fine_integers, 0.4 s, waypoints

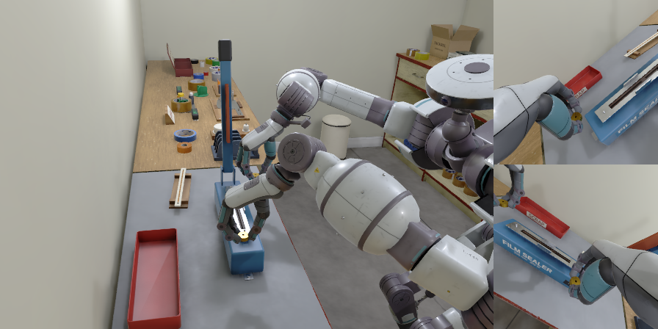R 713 -146 133, 0 1 -100, 100 3 0, 14, tips 22 41 152, 34 76 154, 8 75 154. L 808 154 135, 0 -1 -100, -98 19 0, 15, tips 22 -40 153, 34 -76 154, 9 -75 154. Base. Camera 967 920 708, -18 -88 -45, -98 19 3
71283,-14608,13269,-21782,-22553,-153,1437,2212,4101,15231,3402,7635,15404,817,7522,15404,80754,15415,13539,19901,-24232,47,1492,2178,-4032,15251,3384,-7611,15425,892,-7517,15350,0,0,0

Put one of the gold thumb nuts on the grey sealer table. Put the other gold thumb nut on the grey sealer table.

67648,-20366,9832,-22172,-22102,-16,14,2329,5185,14915,3278,6961,15207,803,6915,15174,82062,19937,9958,17512,-26008,104,0,2380,-5314,14851,3275,-6840,15141,889,-7081,15169,1,-25,0
